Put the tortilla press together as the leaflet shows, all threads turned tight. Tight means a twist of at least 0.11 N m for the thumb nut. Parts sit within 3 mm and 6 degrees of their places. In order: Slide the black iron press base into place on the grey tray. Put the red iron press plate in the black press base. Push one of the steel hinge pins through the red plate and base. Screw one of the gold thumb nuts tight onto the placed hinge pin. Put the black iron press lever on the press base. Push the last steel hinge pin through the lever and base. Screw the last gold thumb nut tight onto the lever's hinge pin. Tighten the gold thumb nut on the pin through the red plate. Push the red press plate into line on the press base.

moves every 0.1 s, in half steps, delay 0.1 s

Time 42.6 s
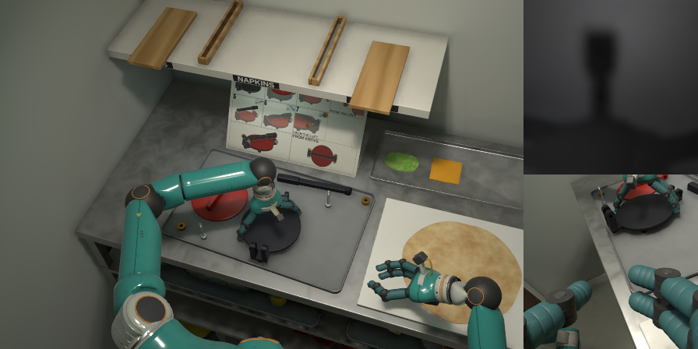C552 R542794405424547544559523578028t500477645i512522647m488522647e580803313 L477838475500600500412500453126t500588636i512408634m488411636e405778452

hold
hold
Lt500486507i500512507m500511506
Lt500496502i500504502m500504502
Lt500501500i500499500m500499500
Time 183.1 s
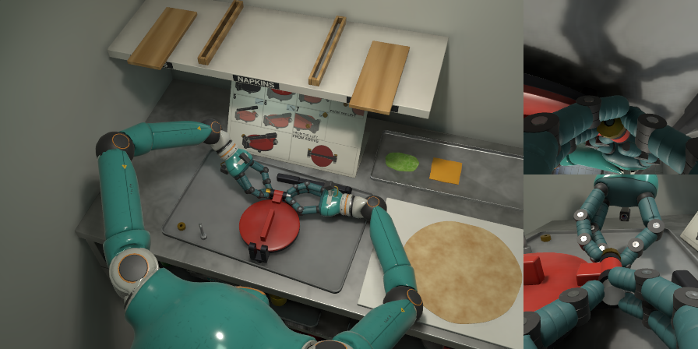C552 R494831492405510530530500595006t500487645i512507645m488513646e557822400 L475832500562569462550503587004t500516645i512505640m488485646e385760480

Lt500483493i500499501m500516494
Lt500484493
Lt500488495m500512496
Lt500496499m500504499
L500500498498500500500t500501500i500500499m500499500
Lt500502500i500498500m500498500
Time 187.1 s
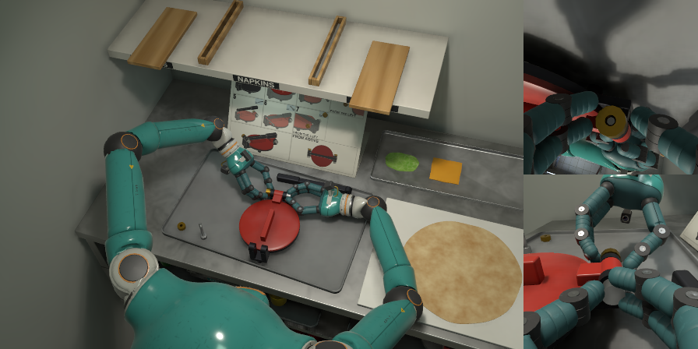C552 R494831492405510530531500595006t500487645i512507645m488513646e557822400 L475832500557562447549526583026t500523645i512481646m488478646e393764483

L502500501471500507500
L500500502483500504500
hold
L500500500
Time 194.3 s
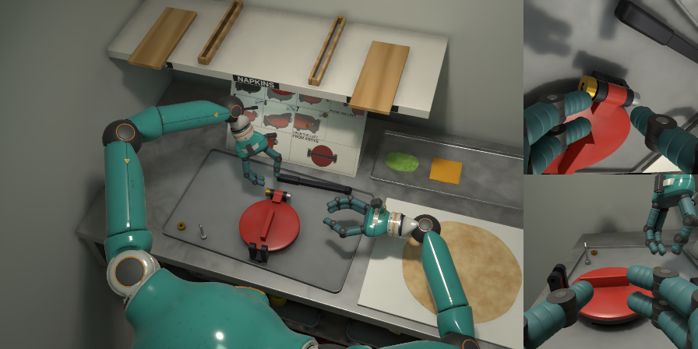C552 R520807458405510531531500595025t500478645i512520646m488520646e581814367 L480818502534591476594466506029t500524645i512477647m488477647e398749479

L529512501530552503500e548492501
L529512501528554504500
L528510504526554504500
L528510504526554504500
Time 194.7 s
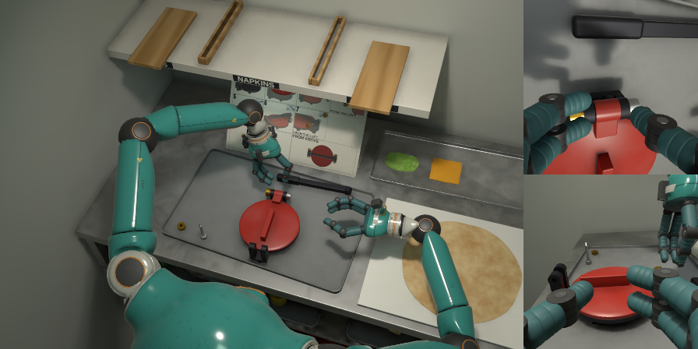C552 R520807458405510530530500595025t500478645i512520646m488520646e581815367 L486821502523596485588473461029t500524645i512477647m488477647e409748479

L530512503524556504500
R500500500 L530512505524556504500
L531512507522556505500
L531512507520558505500e548504494
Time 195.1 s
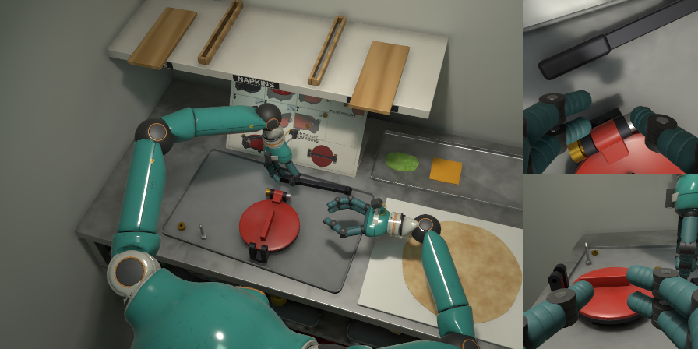C552 R520807458405510530530500595025t500478645i512520646m488520646e581815367 L493823504514599495564487424029t500524645i512477647m488477647e418750479

L531512507518558508500
L531510511516558508500
L532514513514558507500
L532512515512560505500
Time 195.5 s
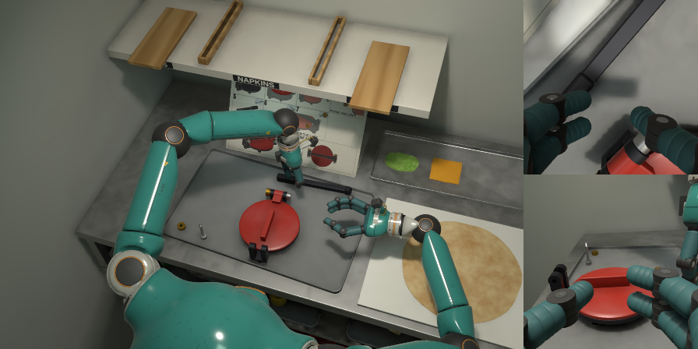C552 R520807458405510530530500595025t500478645i512520646m488520646e581815367 L500826506507600504525502403029t500524645i512477647m488477647e428753477

L532512515510560506500
L530512513508552506500
L528510512505544505500
L519506510505532503500
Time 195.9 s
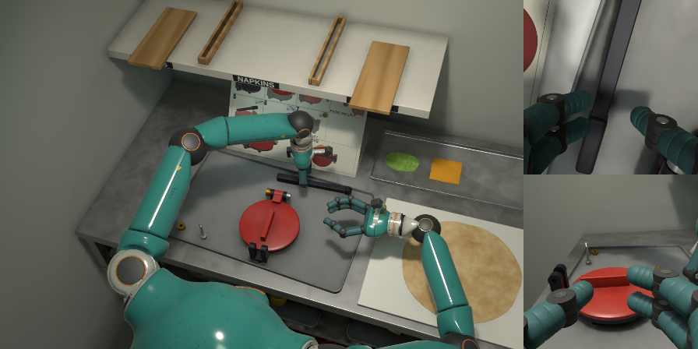C552 R520807458405510530530500595025t500478645i512520646m488520646e581814367 L506828509504600508483509402029t500524645i512477647m488477647e436758476

L512504507503520503500
L505502503502510501500
hold
hold
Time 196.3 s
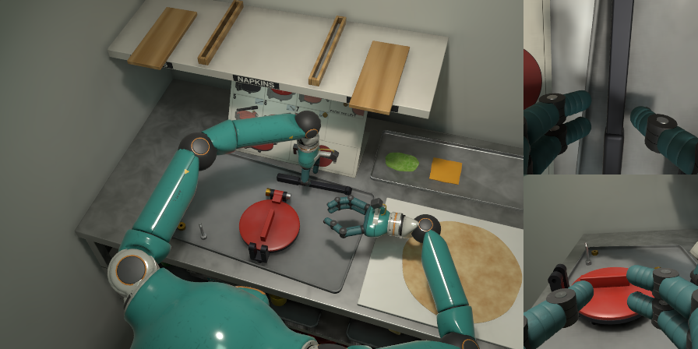C552 R520807458405510530530500595025t500478645i512520646m488520646e581814367 L508829510503599510470510405029t500524645i512477647m488477647e438760476

hold
L500504500494500501500t500498500i500502500m500501500
L500510500490500502500t500492497i500506498m500506498
L500518500488498503500t500497499i500502499m500502499
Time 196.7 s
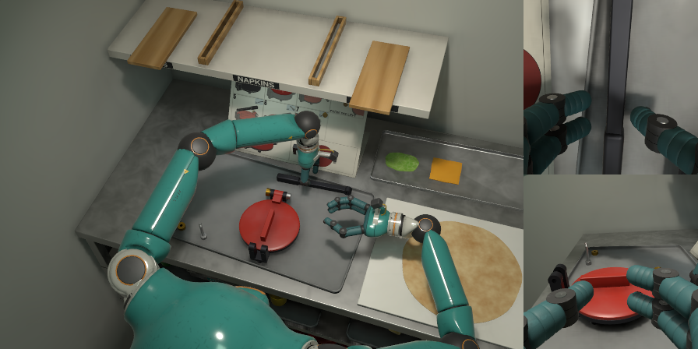C552 R520807458405510530530500595025t500478645i512520646m488520646e581814367 L508830510503600507470508405028t500523645i512478647m488478646e440761475

L498522500486498503500t500491497i500507498m500507498
L498524500490500502500t500500501i500500501m500500501
L500520500496500501500t500495499i500504499m500504499
L500512500t500505502i500497501m500497501
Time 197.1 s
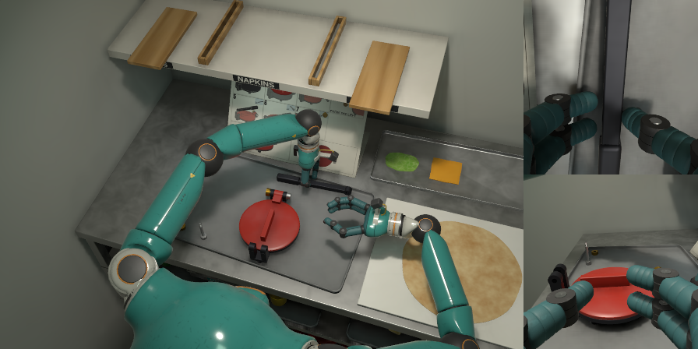C552 R520807458405510530531500595025t500478645i512520646m488520646e581814367 L508834510501600500470500405018t500517644i512482646m488482645e442767475

L500510500t500505502i500498501m500498501
Lt500506502
Lt500502501i500496502
Li500495502m500498501
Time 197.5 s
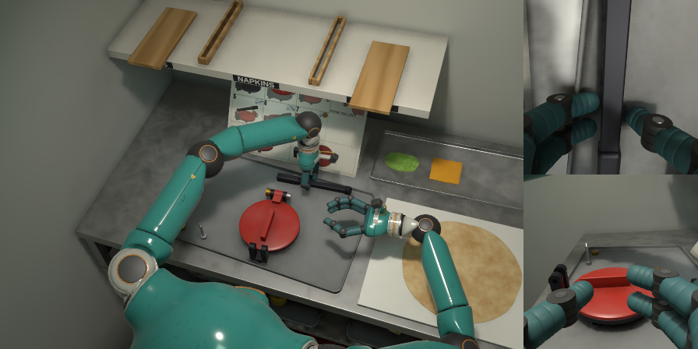C552 R520807458405510530530500595025t500478645i512520646m488520646e581814367 L508835510501600500470500404022t500522646i512483645m488482646e442767475

Lt500495500i500500502m500502501
Lt500494500i500502502m500503501
Lt500494500i500503501m500504501
Lt500494500i500504501m500505500
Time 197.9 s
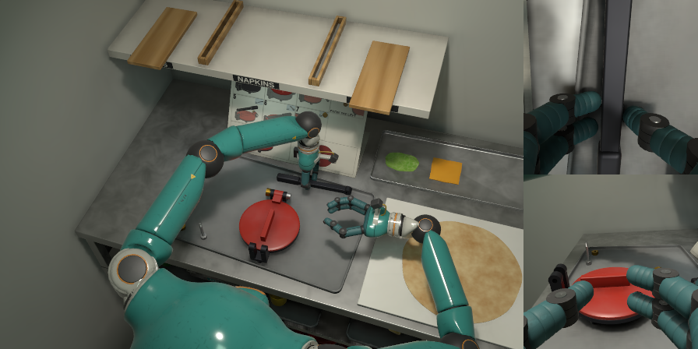C552 R520807458405510530530500595025t500478645i512520646m488520646e581815367 L508835510501600500470500404015t500517646i512486646m488484647e442767475

Lt500499500i500499500m500506500
Li500499500m500506499
Lt500493497i500504498m500504498
Lt500484493i500511496m500509495
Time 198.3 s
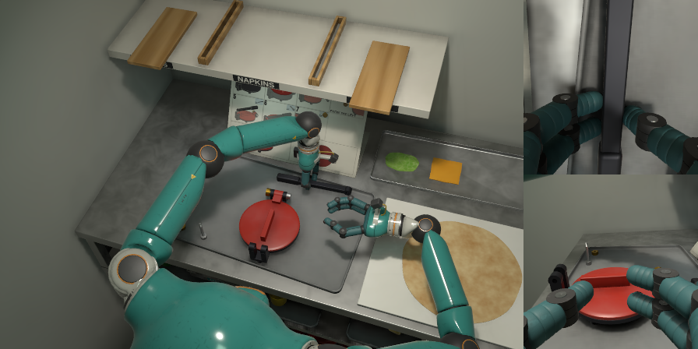C552 R520807458405510530530500595025t500478645i512520646m488520646e581814367 L508836510501600500470500405013t500517646i512487646m488487647e442767475

Lt500475488i500516493m500515493
Lt500475487i500518492m500517492
Lt500476488i500517493
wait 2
L500500502
L500498502
L500494500
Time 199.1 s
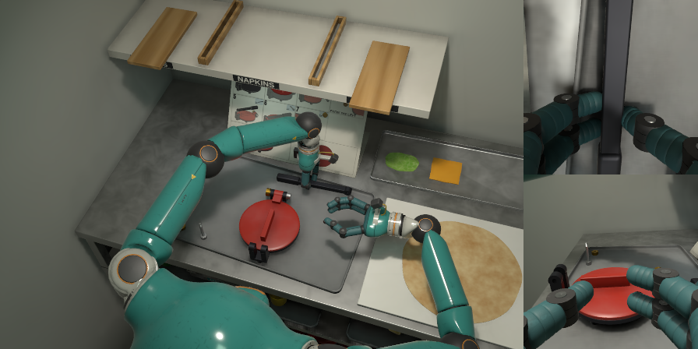C552 R520807458405510530530500595025t500478645i512520646m488520646e581814367 L508836510501600500470500405010t500515645i512488646m488487646e443767475

L500486500502500500500
L500474500506500499500
L500460498510500498500
L500450498511500495500e479452499
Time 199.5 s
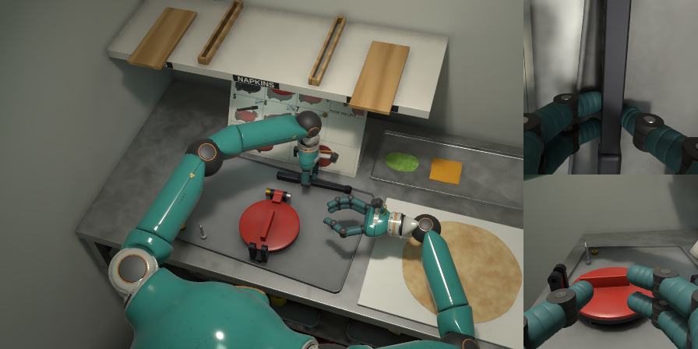C552 R520807458405510530530500595025t500478645i512520646m488520646e581814367 L508832510501600502470503405010t500514645i512487646m488487646e440763476

L500448498513500495500
L500458498511500495500
L500472500508500498500
L500486500
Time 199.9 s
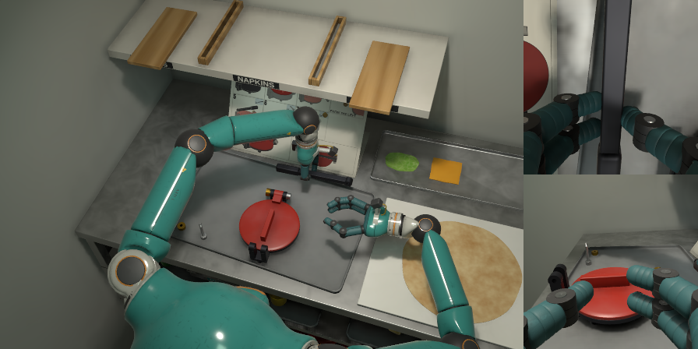C552 R520807458405510530530500595025t500478645i512520646m488520646e581815367 L508823510505599511470512405010t500514645i512487646m488487646e437755475

hold
hold
hold
R500504500 L500502500
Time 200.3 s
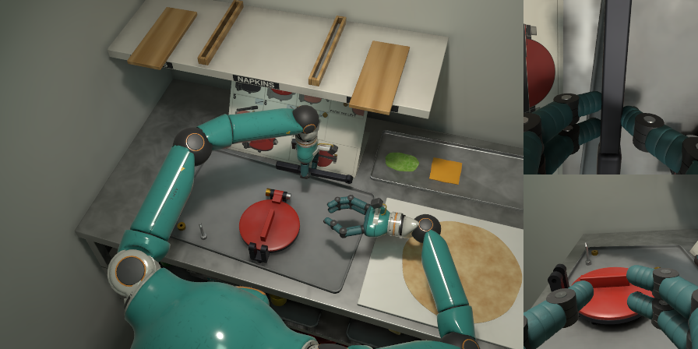C552 R520807458405510530530500595025t500478645i512520646m488520646e581815367 L508822510505599512471513405010t500514645i512487646m488487646e437755475

R500506500e493492498 L500504500e501496496
Re487484497 Le505492488
Re483478496 Le508488482
R500506498e478478495 Le511496479
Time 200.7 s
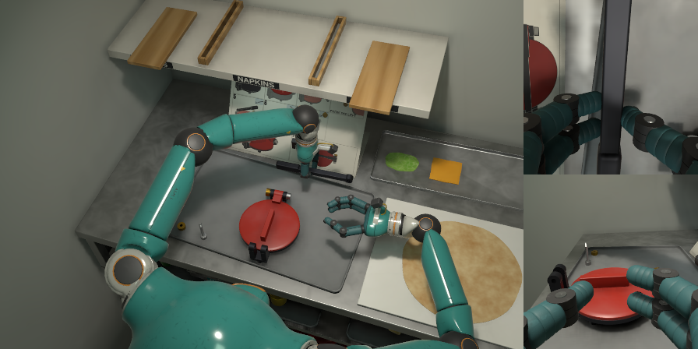C552 R520807458405510530530500595025t500478645i512520646m488520646e579812366 L508822510505599512471513405010t500514645i512487646m488487646e438753473

R500502500e478476495 L500502498e511496477
R500500500e481478497 L500496498e509496477
R498502499e487488497 L500498498500500500500e506500484
Re494496499 L500498500e502500493
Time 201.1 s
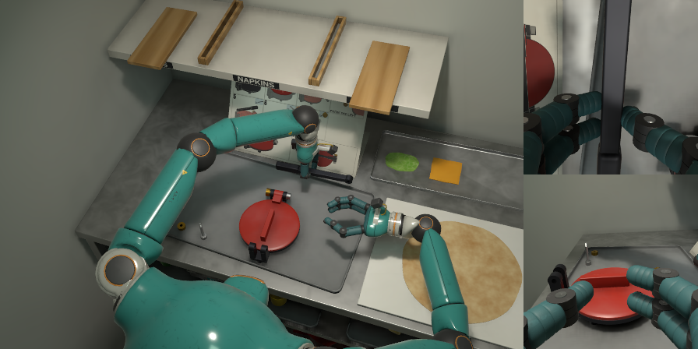C552 R520807458405510530530500595025t500478645i512520646m488520646e575807366 L508822510505599512470513405010t500514645i512487646m488487646e440753468

hold
hold
R502496500 Li500518492
hold
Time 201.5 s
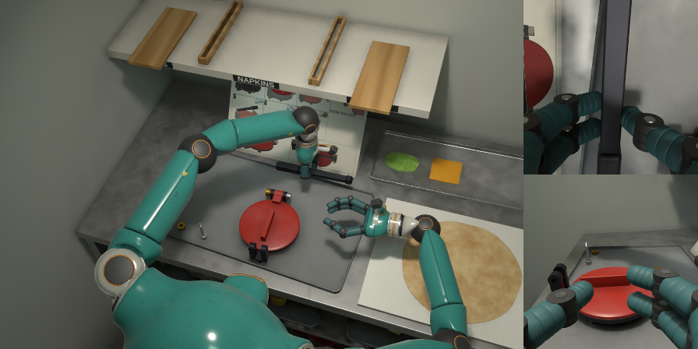C552 R520807458405510530530501595025t500478645i512520646m488520646e575807366 L508822510505599512470513405010t500514645i512487646m488487646e440753468

B499500501
B490499506
B476498514
B461497522
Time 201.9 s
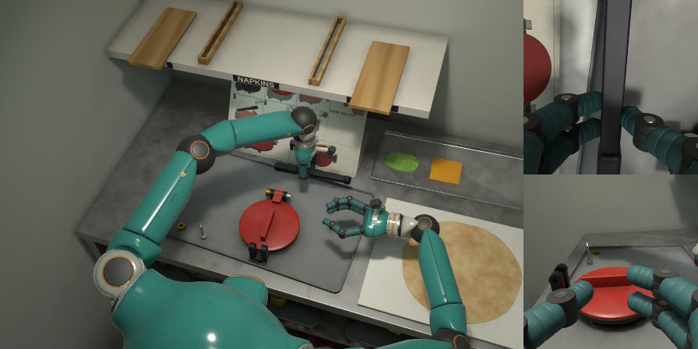C552 R517808457405510528528501596025t500478645i512520646m488520646e573807364 L504823508504599512472512405010t500514645i512487646m488487646e436753463

B451496527
B446495529
B448495528
B457496525
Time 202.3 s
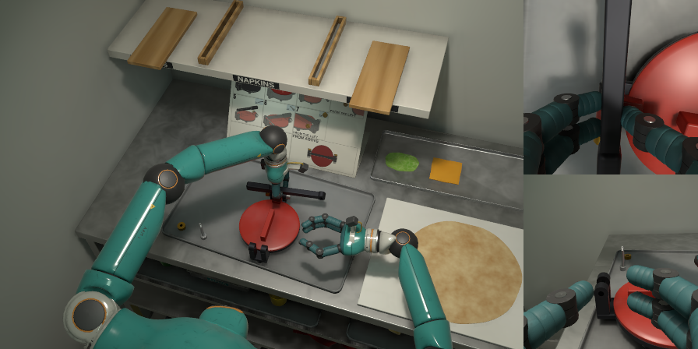C552 R499807439403510520520500598025t500478645i512520646m488520646e564807353 L482822490504599513481513403010t500514645i512487646m488487646e419753441

B470498518
B486499508
hold
hold
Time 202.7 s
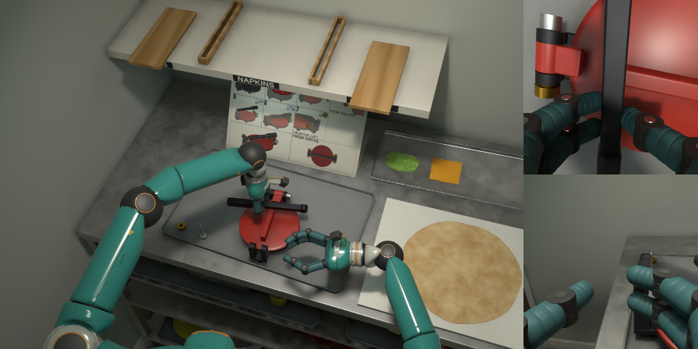C552 R493807433402510517517500599025t500478645i512520646m488520646e561807349 L474822483503599513484513402010t500514645i512487646m488487646e413753432

hold
hold
hold
hold
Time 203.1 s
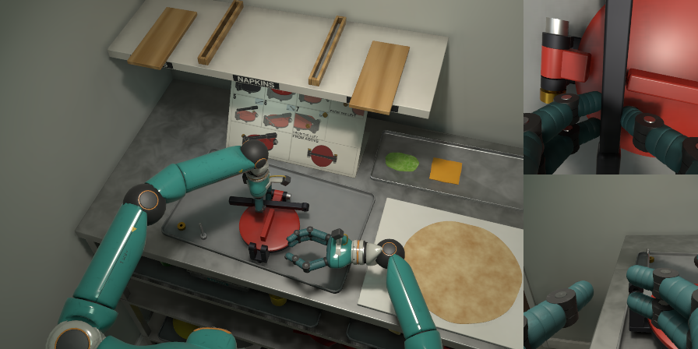C552 R493807434402510517517500599025t500478645i512520646m488520646e561807350 L475822484503599513484513402010t500514645i512487646m488487646e413753433

hold
hold
hold
R512498499500502498500t500501500 L500496498500494500500
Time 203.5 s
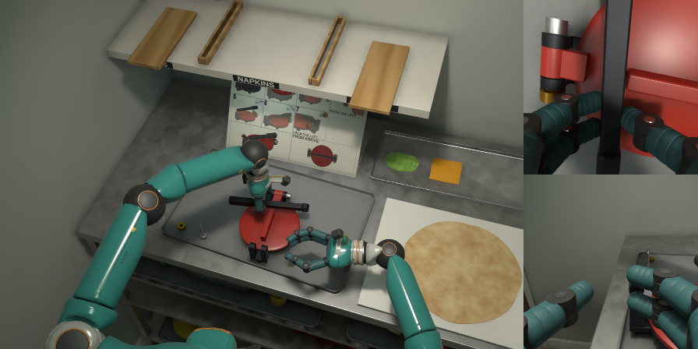C552 R493807434402510517517500599025t500478645i512520646m488520646e561807350 L475822484503599513484513402010t500514645i512487646m488487646e413753433

R526498499499504494500t500502500i500499500m500499500 L500496500500486500500
R546496499499506490500t500505499i500496499m500496499 L500494500500476498500
R560492500497510486500t500501500i500499500m500499500 L500492500498466498500
R568492499497510486500t500499500i500501500m500501500 L500490498498458498500
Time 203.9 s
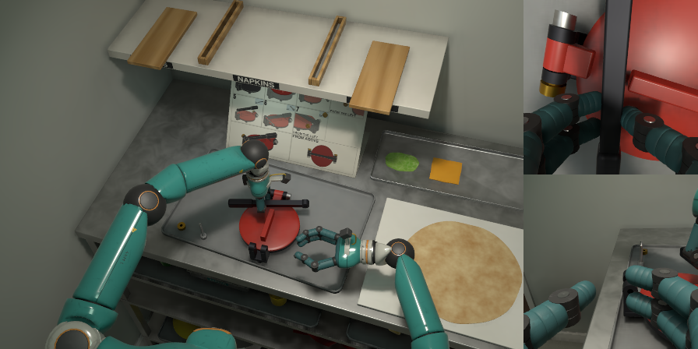C552 R503806434404517522522500598020t500481645i512518646m488518646e564803347 L475822484502599512501512401010t500514645i512487646m488487646e414753432

R566492497497510486500t500498501m500502501 L502490498498450498500
R552494499499508488500 L502490500498448498500
R532496499499506492500 L502490500498450498500
R514498499 L500490500500450496500
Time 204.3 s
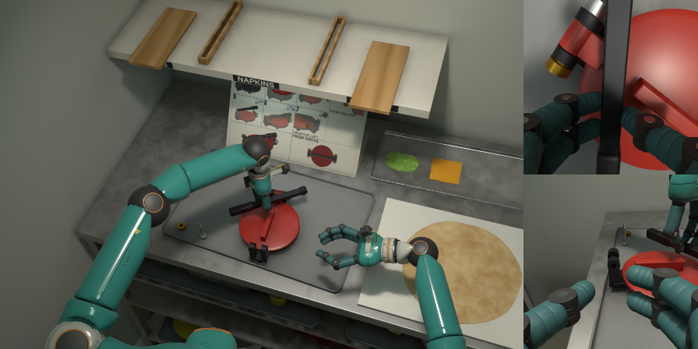C552 R514805434407526527528500596024t500479645i512520646m488520647e568798343 L475820484500599511539510408010t500514645i512487646m488487646e417753431

L500490498500448496500
R500500500 L500490498498448498500
L500492498498448498500
L500492498498448496500
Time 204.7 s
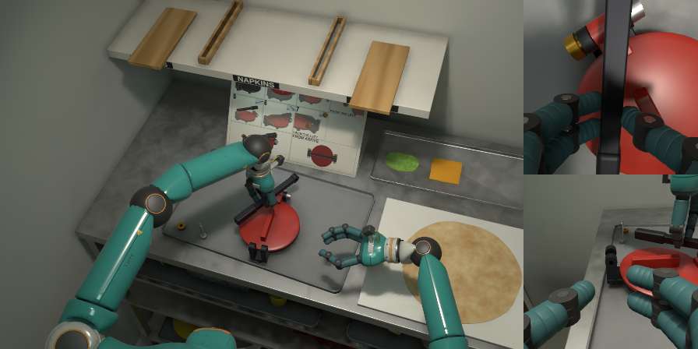C552 R515805434407526528529500596024t500479646i512520646m488520647e568798343 L475819483499600510572507431010t500514645i512487646m488487646e418753430

L500490500498448496500
L500490498498448498500
L500490496498450498500
L500490498500450498500
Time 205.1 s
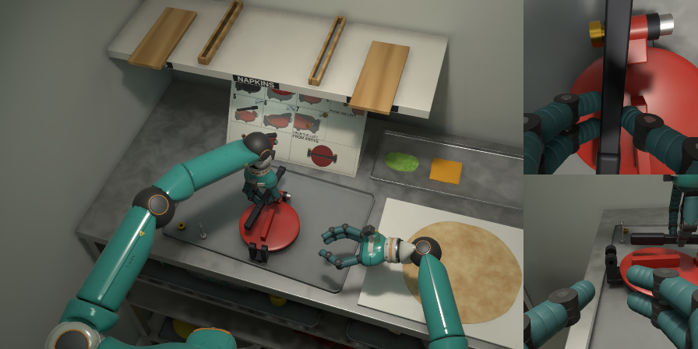C552 R515805434407526527528500596024t500479646i512520646m488520647e568798343 L475818483499600507593504464010t500514645i512487646m488487646e419752430

L500490498500448498500
L502490498498448496500
L502490498498448496500
L500492496498448498500e508492495
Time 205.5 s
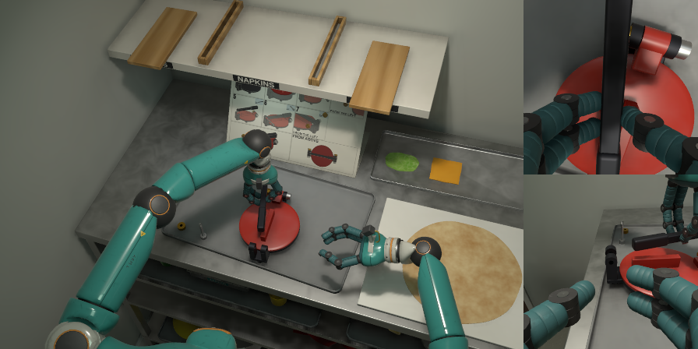C552 R515805434407526528528500596024t500479646i512520646m488520647e568798343 L475816483500600506600500503010t500514645i512487646m488487646e420752430

L500490496498448498500e508492495
L502488498498450498500e504494498
Re504494500 L500492496496450498500e502496500
L500494496496448498500e502496498
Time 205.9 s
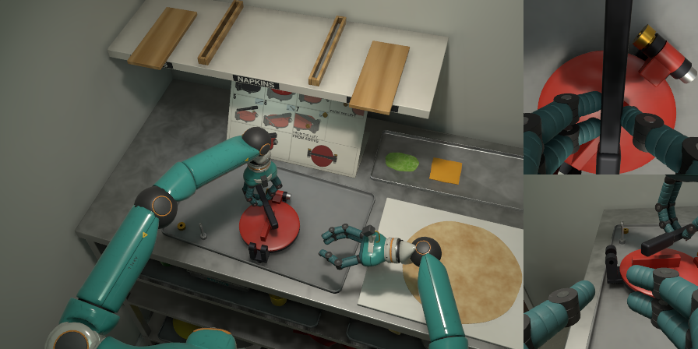C552 R515805434407526527528500596024t500479646i512520646m488520647e568798343 L475815482500600503591499541010t500514645i512487646m488487646e421751429

L502486498498452498500
L500492498500470498500t500478489i500519491
hold
hold
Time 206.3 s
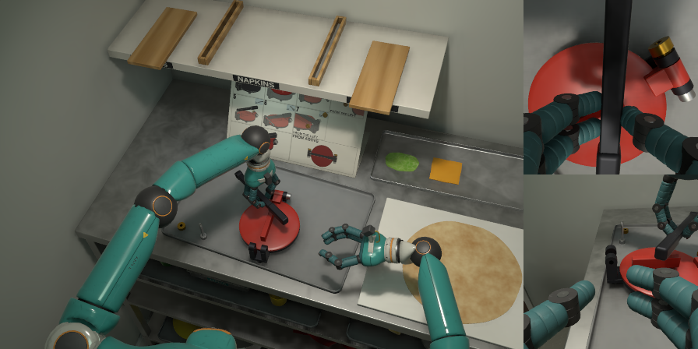C552 R515805434407526527528500596024t500479646i512520646m488520647e568797343 L475814481501600503579497561010t500514645i512487646m488487646e420750429

hold
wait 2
L500498498
L500498496
L500496498
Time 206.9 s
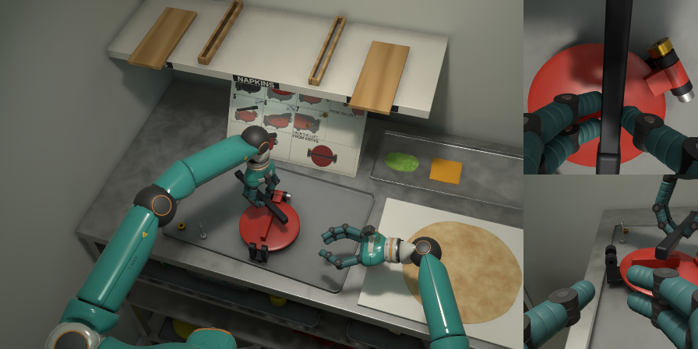C552 R515805434407526527528500596024t500479646i512520646m488520647e568797343 L475814481501600503579498561010t500514645i512487646m488487646e420749429

hold
hold
hold
L502494498498478500500
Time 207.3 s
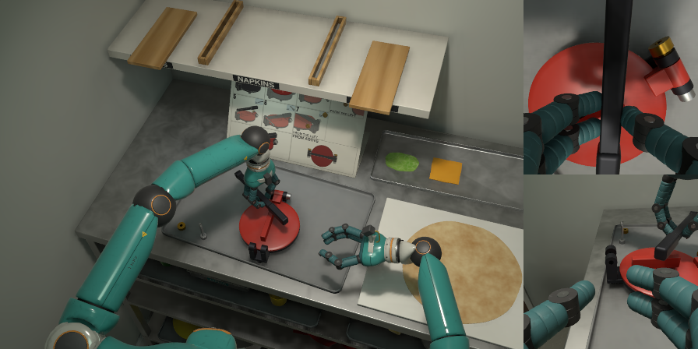C552 R515805434407526527528500596024t500479646i512520646m488520647e568797343 L475814481501600503579497561010t500514645i512487646m488487646e420749429

L502492496496456500500
L502490496496448498500
L500490496498448498500
L500490496498448500500
